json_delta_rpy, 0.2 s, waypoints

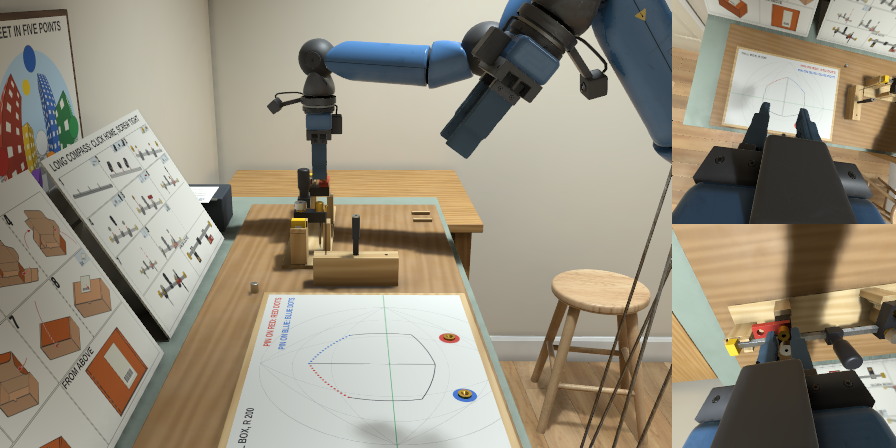R 644 -343 128, 0 0 -100, -5 100 0, 21. L 458 257 320, 59 0 -81, 0 -100 0, 40. Base. Camera 574 1010 475, 3 -95 -32, -100 -3 -1

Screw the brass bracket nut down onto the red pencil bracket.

{"right": {"position": {"x": -7.8, "y": -0.3, "z": 0.6}, "rotation": {"roll": 0.0, "pitch": 0.0, "yaw": 23.5}}, "left": {"position": {"x": -0.2, "y": 0.2, "z": 0.0}}, "base": {"forward": 0.2, "left": 0.0, "turn_left": 0.0}}
